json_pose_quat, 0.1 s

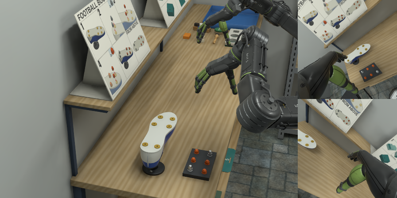R 472 -213 359, -1 0 -100, 100 0 -1, 96, tips 15 -12 123, 21 106 124, 4 106 125, -13 107 122, -28 104 102. L 404 146 342, -1 0 -100, -100 0 1, 96, tips 15 12 123, 21 -106 124, 4 -106 125, -13 -107 122, -28 -104 102. Base. Camera 249 1505 1074, 24 -84 -49, -96 -27 0
{"right": {"position": [0.472, -0.213, 0.359], "rotation": [0.002, -0.707, -0.707, 0.002], "gripper": 0.096, "thumb": [0.015, -0.012, 0.123], "index": [0.021, 0.106, 0.124], "middle": [0.004, 0.106, 0.125], "ring": [-0.013, 0.107, 0.122], "little": [-0.028, 0.104, 0.102]}, "left": {"position": [0.404, 0.146, 0.342], "rotation": [0.003, 0.707, -0.707, -0.003], "gripper": 0.096, "thumb": [0.015, 0.012, 0.123], "index": [0.021, -0.106, 0.124], "middle": [0.004, -0.106, 0.125], "ring": [-0.013, -0.107, 0.122], "little": [-0.028, -0.104, 0.102]}, "base": [0.000, 0.000, 0.000]}

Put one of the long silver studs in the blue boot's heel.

{"right": {"position": [0.469, -0.215, 0.361], "rotation": [0.001, -0.707, -0.707, 0.001]}, "left": {"position": [0.401, 0.145, 0.344], "rotation": [0.002, 0.707, -0.707, -0.001]}, "base": [0.025, -0.007, -0.083]}
